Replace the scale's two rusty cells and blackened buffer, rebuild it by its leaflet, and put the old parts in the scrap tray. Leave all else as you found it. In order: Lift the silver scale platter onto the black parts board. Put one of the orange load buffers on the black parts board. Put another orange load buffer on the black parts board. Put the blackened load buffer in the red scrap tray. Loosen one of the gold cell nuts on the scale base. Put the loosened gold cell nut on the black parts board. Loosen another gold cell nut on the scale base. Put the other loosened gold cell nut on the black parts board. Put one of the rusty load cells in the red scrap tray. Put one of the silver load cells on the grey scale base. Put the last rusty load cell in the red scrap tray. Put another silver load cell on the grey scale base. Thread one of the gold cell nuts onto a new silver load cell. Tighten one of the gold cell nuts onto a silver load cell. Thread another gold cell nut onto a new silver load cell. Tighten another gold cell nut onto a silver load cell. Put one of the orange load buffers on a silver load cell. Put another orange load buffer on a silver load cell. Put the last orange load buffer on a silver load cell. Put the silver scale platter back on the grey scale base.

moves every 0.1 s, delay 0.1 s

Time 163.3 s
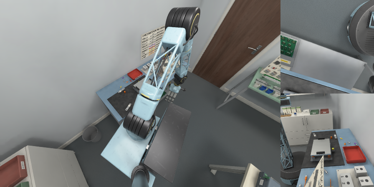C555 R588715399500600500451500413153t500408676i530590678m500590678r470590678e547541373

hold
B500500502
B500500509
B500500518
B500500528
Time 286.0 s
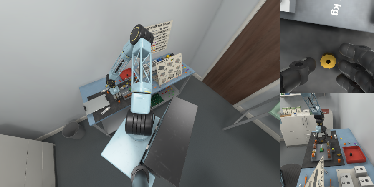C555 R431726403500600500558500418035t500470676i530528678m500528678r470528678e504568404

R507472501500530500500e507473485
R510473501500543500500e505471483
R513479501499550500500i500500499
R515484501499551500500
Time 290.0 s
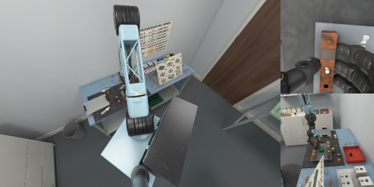C555 R467722406500600500447500585019t500478675i530520678m500521678r470521678e486541385

R500482500
R500482500
R498483508500499500500
R495486523500497500500
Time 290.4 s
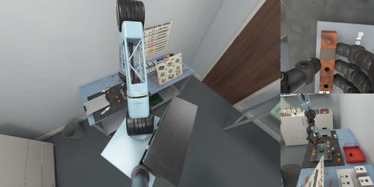C555 R467715407501600500446500584019t500478675i530520678m500520678r470520678e491536381

R489490542499491501500
R486495557499483501500e535522521
R484498565500474500500e534530527
R483500567500467500500e530536529
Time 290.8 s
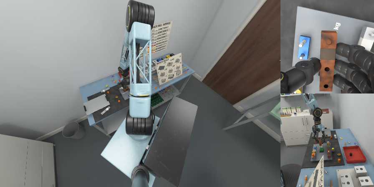C555 R462712427500600500429501570019t500478675i530520678m500520678r470520678e503543387

R483500565500462500500e527538528
R485500562501460501500
R486500560501460501500
R485500558501461501500
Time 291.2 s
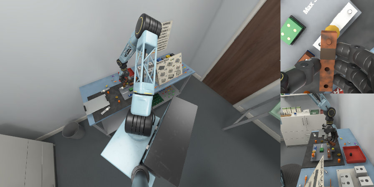C555 R456712453500600499403501523019t500478675i530520678m500520678r470520678e513559399

R484501558501461500500
R485501560501463500500e503546523
R484500562501465500500e498549522
R484501563501470501500
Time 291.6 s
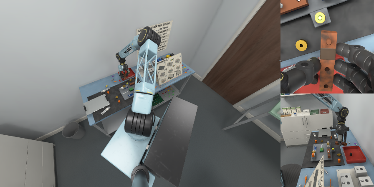C555 R450712477501600499404500471019t500478675i530520678m500520678r470520678e515579408

R484503561501476501500
R486507550502485500500
R490510535502493500500
R494508519502497500500
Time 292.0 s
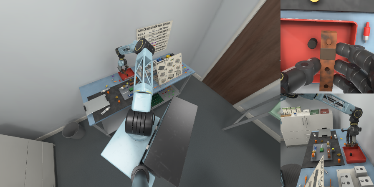C555 R444714497500600498414499449019t500478675i530520678m500520678r470520678e507596414

R497504507
R498500501
hold
hold
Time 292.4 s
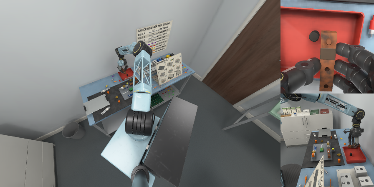C555 R444716500500600500415500448019t500478675i530520678m500520678r470520678e505598415

hold
R500508499
R501519498500501500500
R502533498e500521504
R502539499e498526505
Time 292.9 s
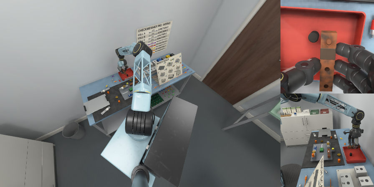C555 R444721499500600500414500449019t500478675i530520678m500520678r470520678e505602416

R501533499e497522504
R499522499t500512496i500493498m500494498r500493498e496513502
R500510499t500504498i500498499m500498499r500498499e498506501
Rt500499500i500501500m500501500r500501500e501502500
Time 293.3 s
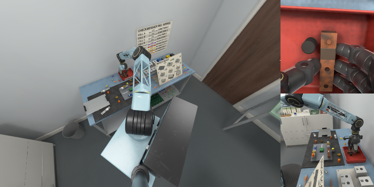C555 R444733499500600499414500449019t500478675i530520678m500521678r470520678e504609417

hold
Ri500501500m500501500r500501500
Rt500499500i500501500m500501500r500501500
Rt500497500i500503500m500503500r500503500
Rt500496500m500503500r500503500
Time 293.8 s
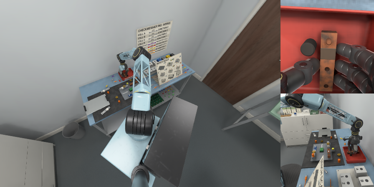C555 R444733499500600500414500449024t500475676i530523678m500523678r470523678e504609417

Ri500503500m500502500
Rm500501500r500502500
Rm500501500
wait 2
R500488500
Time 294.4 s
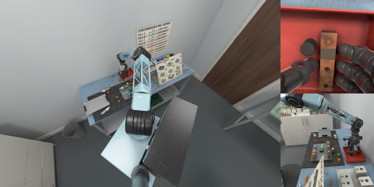C555 R444733499500600500414500449030t500472676i530526678m500526678r470526678e504609417

R499476500t500498500i500502500m500502500r500502500
R497467497501501500500t500497500
R493471489500502499500m500502500
R482477475500508499500
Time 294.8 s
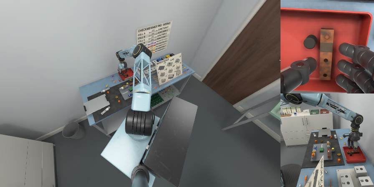C555 R443722498500600501413500450034t500470676i530527678m500527678r470528678e505600415

R469485461499515500500
R462492451499523500500e473458488
R462496450500530500500e462457486
R463498451500534500500e457458483
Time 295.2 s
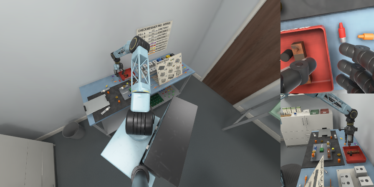C555 R429719480500600501403501478035t500470676i530528678m500528678r470528678e495584411

R466499453499536500500
R467500455499537501500
R467500456499538501500
R466499455499538500500
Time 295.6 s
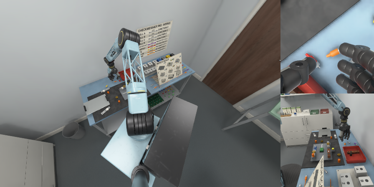C555 R416719461500600501404500529035t500469676i530528678m500528678r470528678e479571404

R464499452499538500500
R461500449500537500500
R460500447500533500500e455482474
R460499447500527500500e458485474
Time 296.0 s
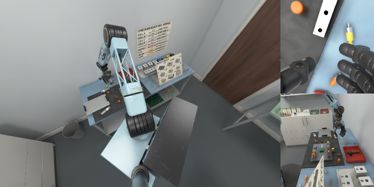C555 R401719441500600501431499573035t500469676i530528678m500528678r470528678e460562394

R467500455499518500500
R475499467500509500500
R486500481
R494499492
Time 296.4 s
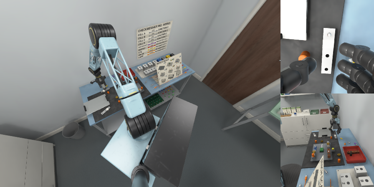C555 R390719427500600501445499583035t500469676i530528678m500528678r470528678e449559386

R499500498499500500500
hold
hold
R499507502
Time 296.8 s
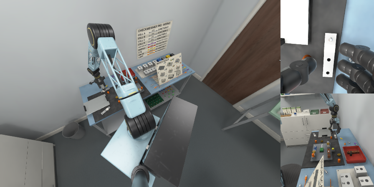C555 R390719426500600500445500583035t500469676i530528678m500528678r470528678e449559386

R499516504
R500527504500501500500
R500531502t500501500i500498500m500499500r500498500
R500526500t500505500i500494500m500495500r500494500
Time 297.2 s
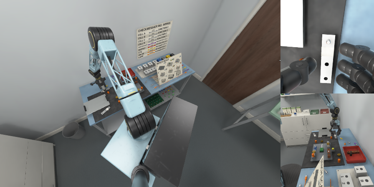C555 R390728427500600500446500584035t500470676i530527678m500528678r470528678e446566389

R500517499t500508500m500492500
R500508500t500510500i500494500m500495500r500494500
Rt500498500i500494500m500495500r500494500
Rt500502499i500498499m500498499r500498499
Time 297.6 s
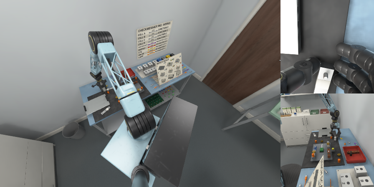C555 R389733427500600500446500584021t500477676i530520678m500521678r470520678e445569390

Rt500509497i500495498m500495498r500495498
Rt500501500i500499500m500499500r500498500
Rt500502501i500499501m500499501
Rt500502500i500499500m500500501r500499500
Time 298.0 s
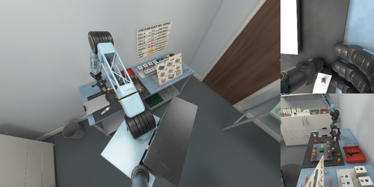C555 R389732427500600500446500584016t500480675i530517678m500518678r470517678e445569390

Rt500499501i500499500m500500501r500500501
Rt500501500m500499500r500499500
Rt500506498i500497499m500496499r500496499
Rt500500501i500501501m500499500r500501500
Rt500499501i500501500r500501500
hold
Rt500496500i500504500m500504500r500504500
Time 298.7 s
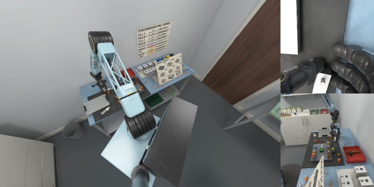C555 R389732427500600500446500584013t500481676i530517678m500517678r470517678e445569390

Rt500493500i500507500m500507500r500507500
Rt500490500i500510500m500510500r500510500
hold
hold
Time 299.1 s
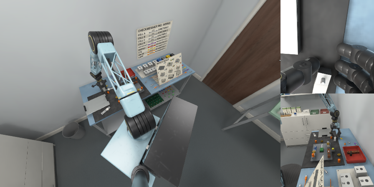C555 R389732427500600500446500584031t500472676i530526678m500526678r470526678e445569390

hold
R500497500
R500491500
R500482500
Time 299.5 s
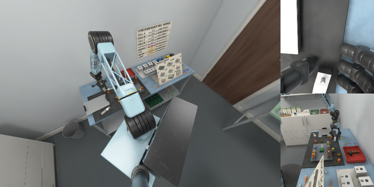C555 R389731427500600500446500584034t500470676i530528678m500528678r470528678e445568389

R500473500e511482495
R500470500
R500475500
R500484499
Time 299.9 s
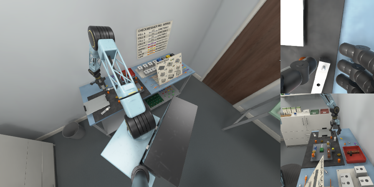C555 R389720427500600500446500584034t500470676i530528678m500528678r470528678e449561387

hold
hold
hold
hold
R510499504500502500500
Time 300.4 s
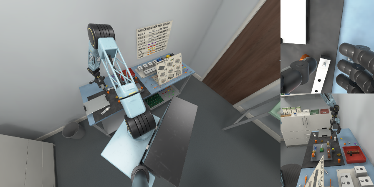C555 R389719427500600500446500584034t500470676i530528678m500528678r470528678e449560387

R522500509500505500500
R536503515500511500500
R540509515500515500500
R531521511500513500500
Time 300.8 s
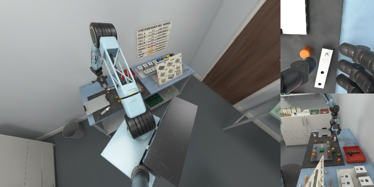C555 R399719431500600500454500589034t500470676i530528678m500528678r470528678e454558388

R516531506500507500500t500502500i500499500m500498500r500498500
R505531502t500505500i500495500m500495500r500495500
R501522501i500492500m500495500r500495500
R500510500t500505500i500496500m500495500r500495500
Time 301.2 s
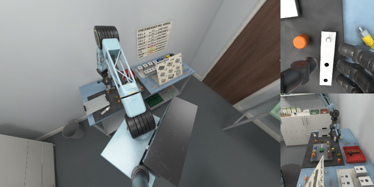C555 R406730434500600500463500593029t500473676i530525678m500525678r470525678e454565392

R500504499t500505500i500495500m500495500r500495500
Rt500505500i500496500m500495500r500495500
Rt500503499i500499500m500499500r500499500
Rt500509496i500496498m500496498r500497498
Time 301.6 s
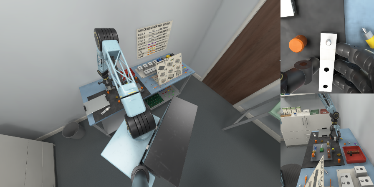C555 R406732434500600500463500593021t500476676i530521678m500521679r470520678e453566392

R500496499t500515494i500493497m500493497r500493497
R500488500t500516494i500492497m500492497r500492497
R506476497t500516494i500491497m500491497r500491497e513481494
R516465493500499500500
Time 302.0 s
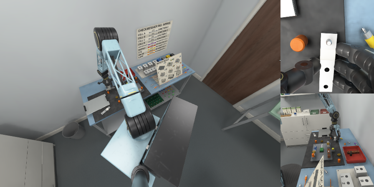C555 R406729434500600500463500593019t500478675i530520678m500520678r470520678e455562391

R531463486500498500500
R547469479500496500500
R558480473499495500500
R563489471499494500500
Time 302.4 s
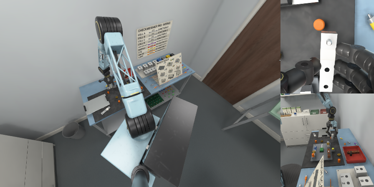C555 R420716427500600501459499591019t500478675i530520678m500520678r470520678e467547385

R564495471499494500500
R564499470499494499500e534482494
R564499471499495499500
R563500471499495499500
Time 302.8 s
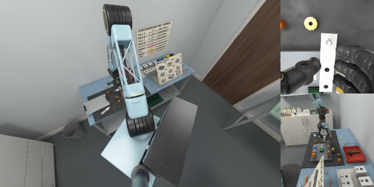C555 R446715415500600501452499588019t500478675i530520678m500520678r470520678e480539382

R554499475
R541499481
R525500488
R510500495500499500500
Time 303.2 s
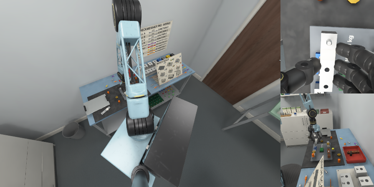C555 R466714406500600500449500586019t500478675i530520678m500520678r470520678e488535379

hold
hold
R500500500
hold
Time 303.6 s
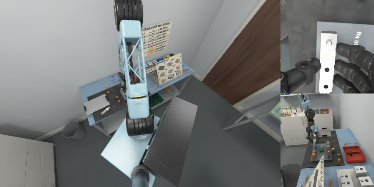C555 R467715405500600500448500585019t500478675i530520678m500520678r470520678e488535379

R500502500500501500500
R500503501
R500505501
R499505500
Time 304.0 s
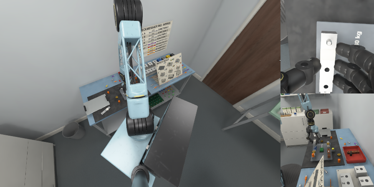C555 R467716406500600500449500586019t500478675i530520678m500520678r470520678e487536380

R499506499
R500505499
R500505500
R500505500
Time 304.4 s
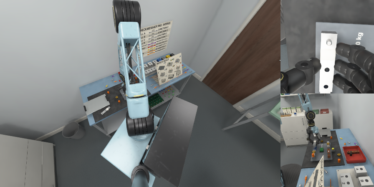C555 R467718406500600500449500586019t500478675i530520678m500520678r470520678e486538382

R500506500
R500506500
R500505500
R500505499
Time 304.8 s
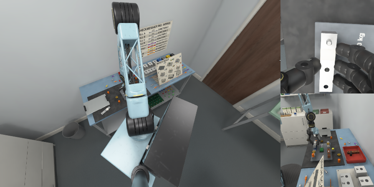C555 R467721406500600500449500586019t500478675i530520678m500520678r470520678e484539383

R500505499
R500506499
R500505500
R500505500
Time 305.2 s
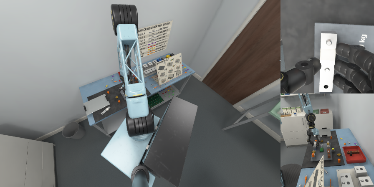C555 R467723406500600500449500586019t500478675i530520678m500520678r470520678e482541385

R501505500
R500506500t500511496i500493498m500493498r500493498
Rt500504499i500498499m500498499r500498499
R500501499t500499500i500501500m500501500r500501500
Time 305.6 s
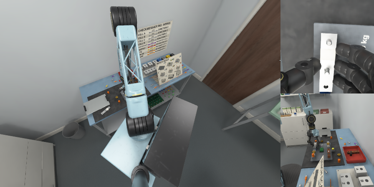C555 R467725406500600500449500586020t500478675i530520678m500520678r470520678e481543386

hold
Ri500501500m500501500r500501500
R500500500t500499500i500501500m500501500r500501500
Rt500497500i500503500m500503500r500503500
Rt500496500i500503500m500503500r500503500
Rm500503500
